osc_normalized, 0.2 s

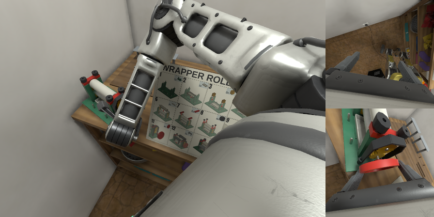R 440 -169 891, 66 -41 -64, 15 -75 64, 99. L 261 307 1149, 0 0 -100, 0 -100 0, 110. Base. Head -40 51. Camera 96 -49 1343, 48 -40 -78, -64 -77 0

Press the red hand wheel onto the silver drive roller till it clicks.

[0.022, 0.007, -0.001, -0.004, -0.002, 0.000, -0.61, 0.000, 0.000, 0.000, 0.000, 0.000, 0.000, -1.00, 0.000, 0.000, 0.000, 0.000, 0.000]
